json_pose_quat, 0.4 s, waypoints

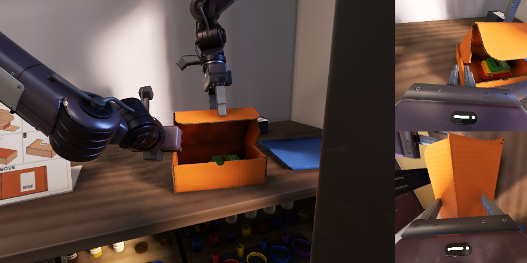R 452 -5 187, -29 0 -96, 96 0 -29, 96. L 410 136 115, 83 -21 -51, -24 -97 1, 13. Base. Camera -116 105 293, 96 -9 -26, -11 -99 -5
{"right": {"position": [0.452, -0.005, 0.187], "rotation": [0.102, -0.700, -0.699, 0.102], "gripper": 0.096}, "left": {"position": [0.410, 0.136, 0.115], "rotation": [0.062, 0.863, -0.104, 0.491], "gripper": 0.013}, "base": [0.000, 0.000, 0.000]}

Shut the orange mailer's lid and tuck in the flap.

{"right": {"position": [0.455, -0.006, 0.187], "rotation": [0.098, -0.701, -0.699, 0.098]}, "left": {"position": [0.418, 0.134, 0.086], "rotation": [0.085, 0.862, -0.152, 0.476]}}
